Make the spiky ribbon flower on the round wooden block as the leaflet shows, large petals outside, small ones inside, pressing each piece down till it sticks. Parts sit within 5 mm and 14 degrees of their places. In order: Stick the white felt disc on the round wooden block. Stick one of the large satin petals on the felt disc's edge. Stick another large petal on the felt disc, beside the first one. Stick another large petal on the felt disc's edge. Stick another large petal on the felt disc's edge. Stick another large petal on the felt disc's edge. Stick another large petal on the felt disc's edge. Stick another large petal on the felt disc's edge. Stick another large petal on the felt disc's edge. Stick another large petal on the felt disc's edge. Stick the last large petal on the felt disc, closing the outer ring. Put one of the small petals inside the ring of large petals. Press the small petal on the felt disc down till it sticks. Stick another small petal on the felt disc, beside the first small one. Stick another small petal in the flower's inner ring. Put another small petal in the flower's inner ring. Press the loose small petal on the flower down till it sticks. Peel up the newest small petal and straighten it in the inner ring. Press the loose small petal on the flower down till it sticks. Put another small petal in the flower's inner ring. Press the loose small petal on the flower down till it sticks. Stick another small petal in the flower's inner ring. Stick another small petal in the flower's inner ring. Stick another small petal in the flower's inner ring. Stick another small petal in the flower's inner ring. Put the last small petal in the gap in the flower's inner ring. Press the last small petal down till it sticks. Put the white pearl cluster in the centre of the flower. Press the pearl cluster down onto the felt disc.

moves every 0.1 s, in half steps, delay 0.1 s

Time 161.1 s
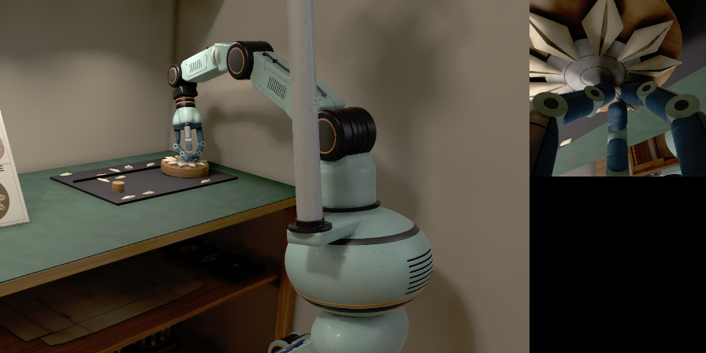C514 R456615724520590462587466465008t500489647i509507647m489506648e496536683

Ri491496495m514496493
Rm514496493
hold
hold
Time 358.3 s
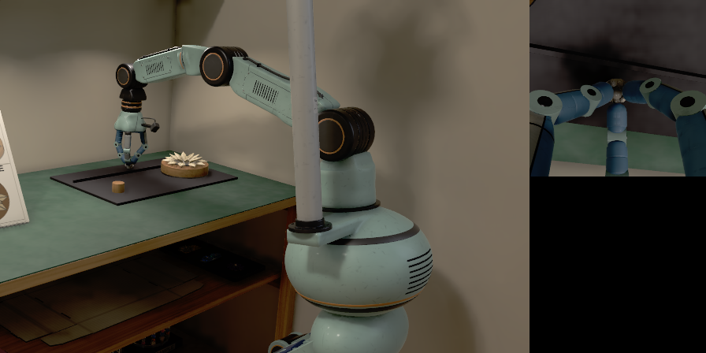C514 R411619717500600500416500446011t500487645i512506646m488506646e481539668

R511476503
R520468503
R534464507
R546464511
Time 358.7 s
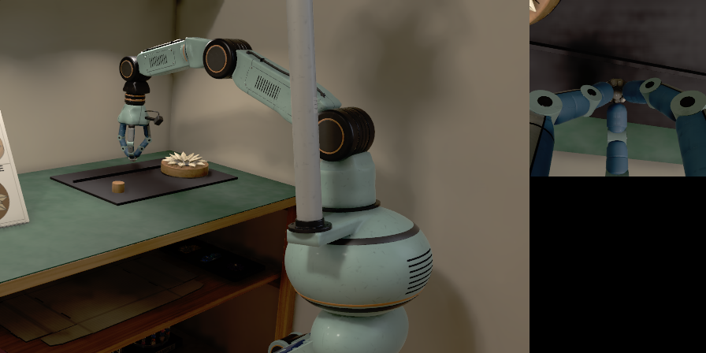C514 R416613718500600500416500446011t500487645i512506646m488506646e484532668

R560466514
R576470516
R590474519
R598478522
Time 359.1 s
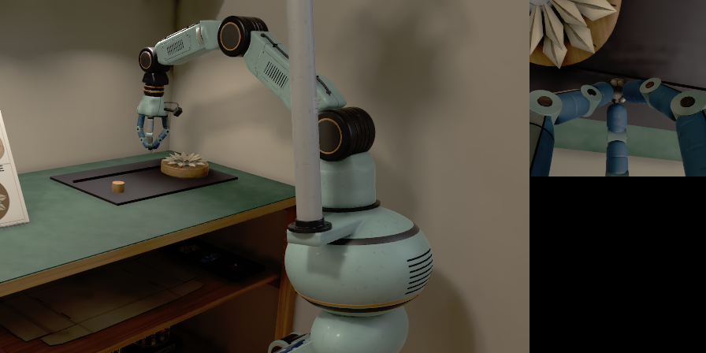C514 R432606722499600500416499446011t500487645i512506646m488506646e494516667

R596486522
R587496519
R562506513
R538510508500500497500
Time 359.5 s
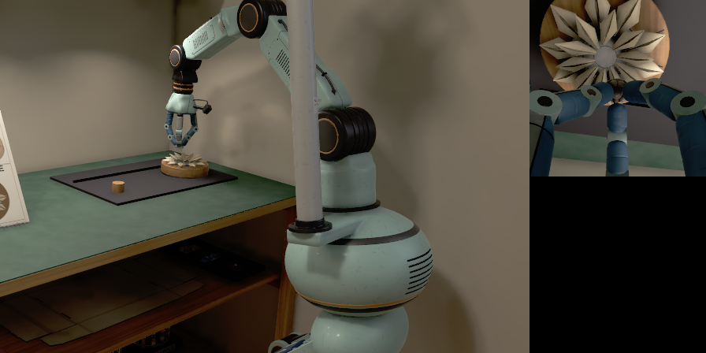C514 R450605726499600500416499446011t500487645i512506646m488506646e504507667

R515508505
hold
hold
R500500500
R500502500
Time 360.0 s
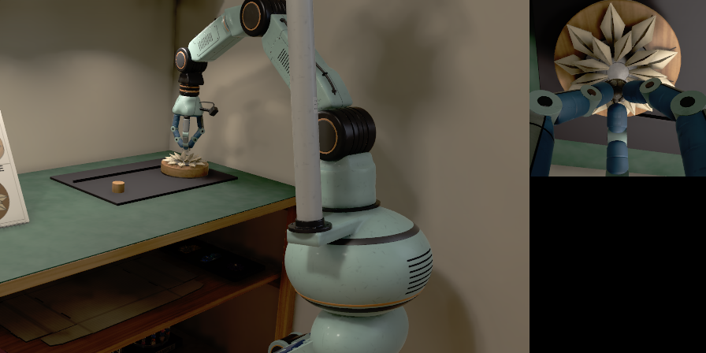C514 R452606726500600500416500446011t500487645i512506646m488506646e504507668

R500514500
R499528499
R499530499
R501524499
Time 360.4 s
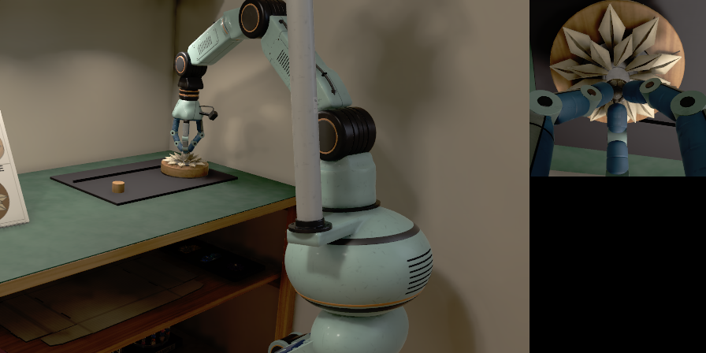C514 R452610726500600500416500446011t500487645i512506646m488506646e503508668

R501516499
R500512500
R500508500
R500506500
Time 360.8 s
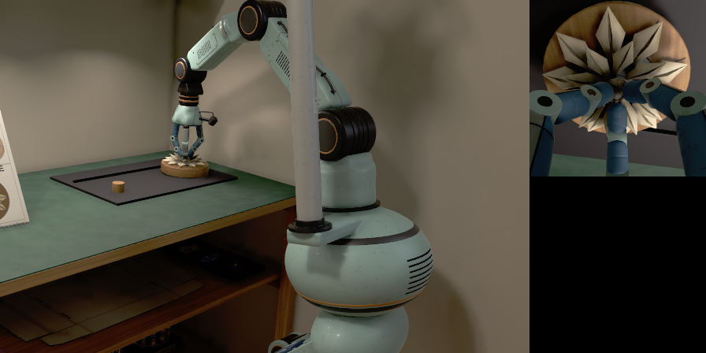C514 R452614726500600500416500446011t500487645i512506646m488506646e503509669

R500504500
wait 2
Rt500501500i497499499
Rt500498501i500501500m500501500
Rt500495501i503503501m496503501
Rt500494501i505503501m495504501
Rt500493501i505503501
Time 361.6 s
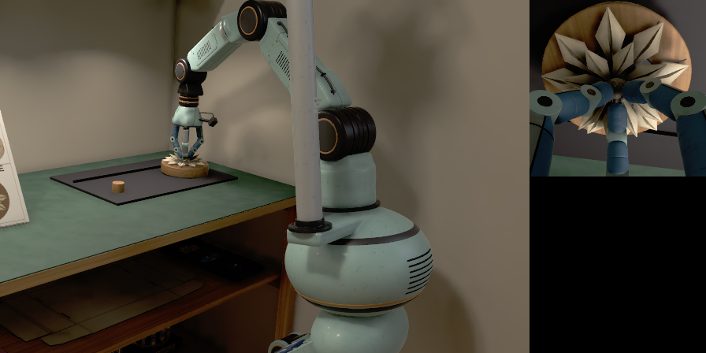C514 R452614726500600500416500446014t500485646i513508646m486508646e502510669

Rt500495501
R500498500t500495501i502502500m498501500
R500490500t500497500
R500486500t500498500
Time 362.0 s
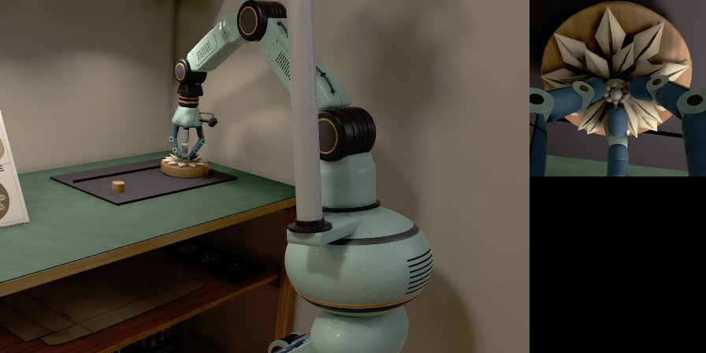C514 R452614726500600500416500446025t500479647i517510647m483510647e503509669

R500482500t500501500i501500500
R496484498497500506500
R492490494490500515500
R487494493487500521500
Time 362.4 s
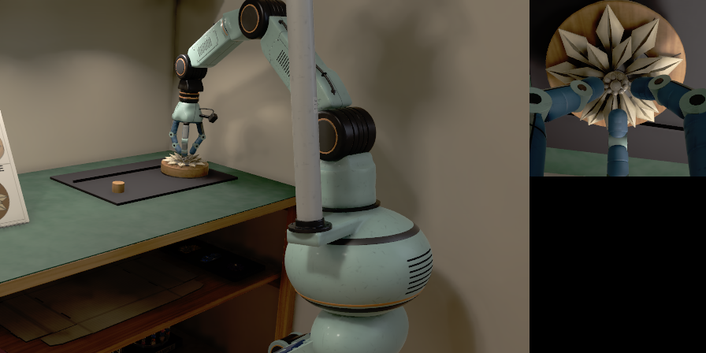C514 R451610726497600498416497446026t500479647i518511647m482510647e504508669

R487496493485500522500
R489498494488500520500
R494504497
R499508499
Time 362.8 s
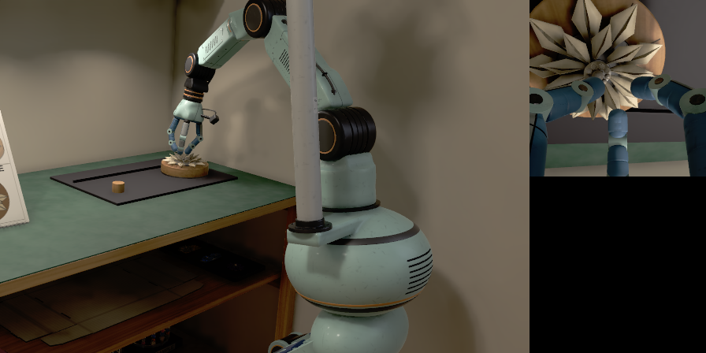C514 R448610724483598489417480447026t500479647i518510647m482510647e506507670

R500510500
R500508500
hold
hold
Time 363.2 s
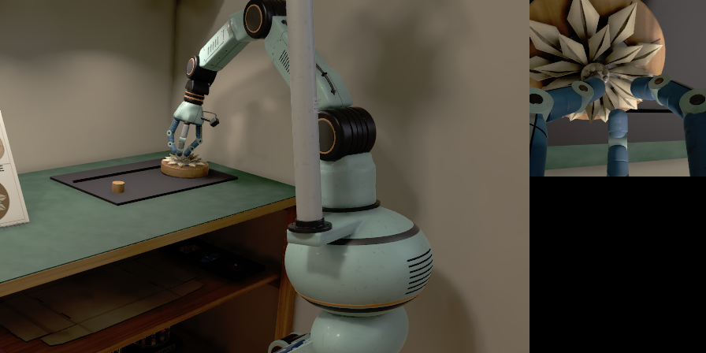C514 R448611724482598489418479447025t500480646i518510647m482510647e506508671

R500504500
R500506500
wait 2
R499496499t500498501
R499486499t500492501i504503500m495503500
R504476502t500494500
R508470506t500495500i504503500m495503500
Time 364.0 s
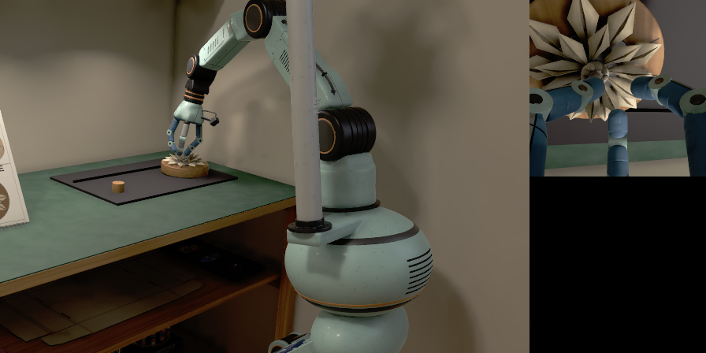C514 R448609724482598489418479447031t500475647i520512647m480512647e507507670

R508472506t500497500i504502500m496502500
R507478504
R503486503m498501500
hold
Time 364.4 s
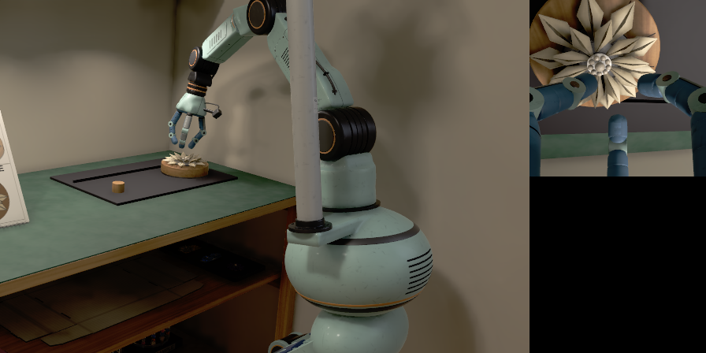C514 R450604725482598489418479447041t500472647i524514647m476514647e508505669

R500500500
hold
R500498500t500494500i505503500m495503500
R500488500t500483500i515509500m485509500
R503476500t500482500i516509500m484509500
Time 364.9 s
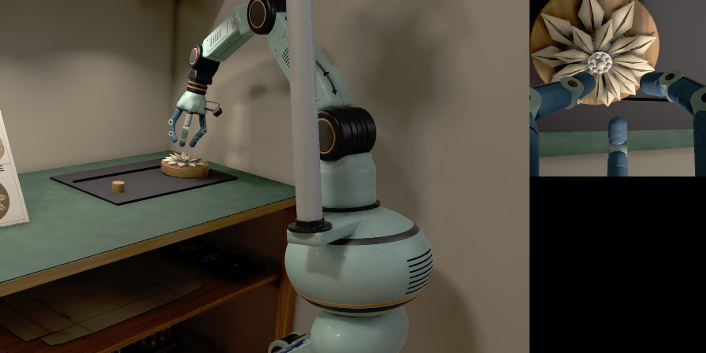C514 R450603725482598489418479447054t500465647i530517647m470517647e508505669

R508460503
R517446506
R527438511
R536434515
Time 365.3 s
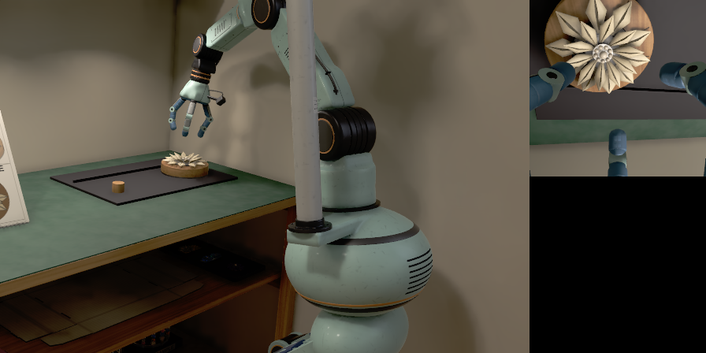C514 R453592726482598489418479447079t500452647i541524647m459524647e512500667

R542440515
R542450515
R535462514
R525474512
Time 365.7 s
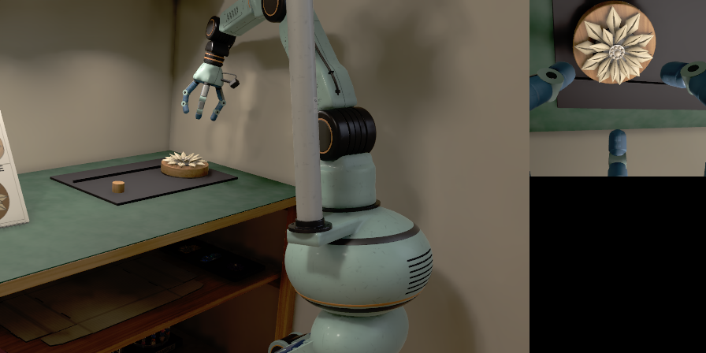C514 R462581730482598489418479447080t500452647i541524647m458524647e517496665

R514486506
R504496502
hold
hold
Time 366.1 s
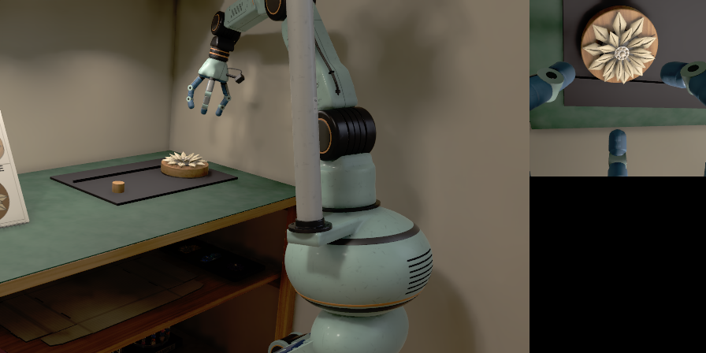C514 R464579730482598489418479447080t500452647i541524647m458524647e518496665

hold
hold
hold
hold
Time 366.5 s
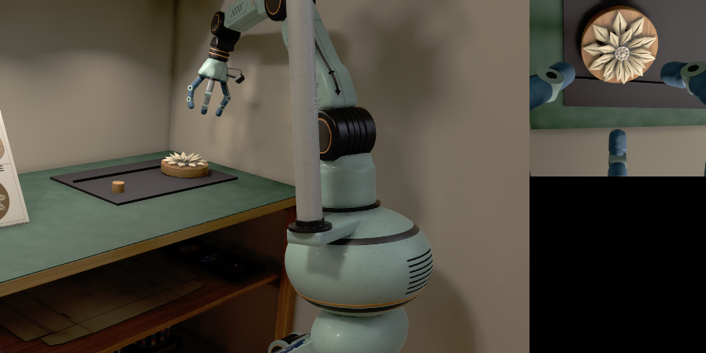C514 R464579730482598489418479447080t500452647i541524647m458524647e518496665

hold
hold
hold
hold
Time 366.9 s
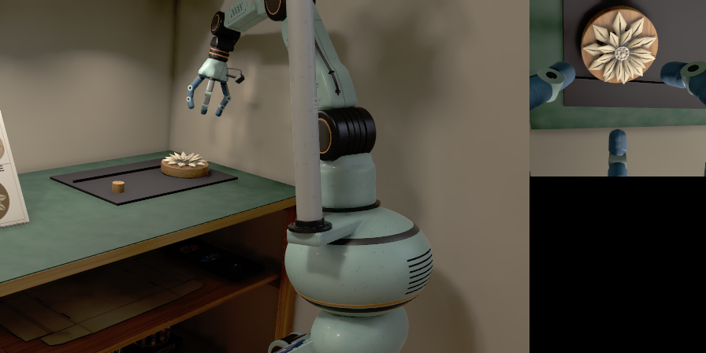C514 R464579730482598489418479447080t500452647i541524647m458524647e518496665

done
